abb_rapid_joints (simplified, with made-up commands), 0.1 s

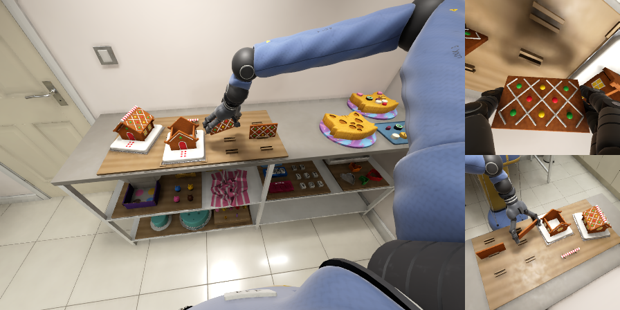R joints 111 42 -115 118 -57 -20 58, 819 -156 123, 53 13 -84, -25 97 -1, 134, tips 0 -80 177, 15 76 178, -15 77 179. Torso joints 657. Base. Camera 135 -27 614, 68 -18 -72, -26 -97 0
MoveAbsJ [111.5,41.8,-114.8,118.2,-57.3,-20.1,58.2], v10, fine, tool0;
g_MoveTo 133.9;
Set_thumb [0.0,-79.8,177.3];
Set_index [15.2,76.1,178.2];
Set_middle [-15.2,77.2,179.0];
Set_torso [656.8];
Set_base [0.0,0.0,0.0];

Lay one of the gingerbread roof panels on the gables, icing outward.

MoveAbsJ [112.1,40.9,-113.9,115.1,-56.6,-11.4,49.6], v150, fine, tool0;
g_MoveTo 119.4;
Set_thumb [0.0,-73.9,178.7];
Set_index [15.2,68.1,179.4];
Set_middle [-15.2,74.0,179.9];
